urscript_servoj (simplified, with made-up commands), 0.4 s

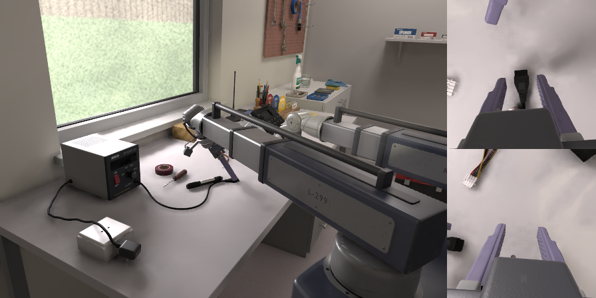R joints -17 50 85 0 -56 21, 690 25 35, 53 16 -83, -1 -98 -20, 44. L joints 10 110 136 31 -99 -104, 671 155 31, -7 -53 -85, -99 13 0, 42. Torso joints 493. Camera -264 565 494, 87 -35 -35, -36 -93 3
right: servoj([-0.2947, 0.050, 0.085, 0.0020, -0.9766, 0.3656])
right: rq_move(115)
left: servoj([0.1718, 0.110, 0.136, 0.5407, -1.7289, -1.8238])
left: rq_move(121)
set_torso([0.493])

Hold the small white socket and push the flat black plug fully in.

left: servoj([0.1306, 0.106, 0.132, 0.4226, -1.6764, -1.8046])
